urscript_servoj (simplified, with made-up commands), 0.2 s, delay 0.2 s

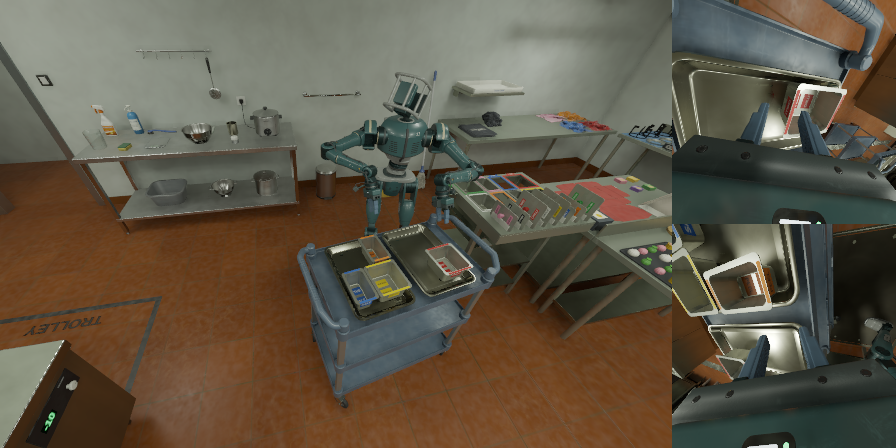R joints 85 49 -89 102 74 -67 -59, 541 -188 1028, 38 18 -91, -83 -38 -42, 42. L joints 73 29 -72 88 50 -94 -14, 584 169 1023, 38 18 -91, 83 37 42, 42. Torso joints 469. Base. Camera 1680 -355 1882, -76 -2 -64, -5 100 3
right: servoj([1.4895, 0.8634, -1.5488, 1.7857, 1.2977, -1.1666, -1.0287])
right: rq_move(157)
left: servoj([1.2776, 0.5147, -1.2479, 1.5406, 0.8800, -1.6446, -0.2369])
left: rq_move(158)
set_torso([0.469])
set_base([0.000, 0.000, 0.0000])

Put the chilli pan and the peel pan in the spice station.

right: servoj([1.4910, 0.8657, -1.5486, 1.7932, 1.2946, -1.1682, -1.0232])
left: servoj([1.2772, 0.5190, -1.2469, 1.5495, 0.8798, -1.6464, -0.2335])
set_base([0.058, -0.022, 0.0021])
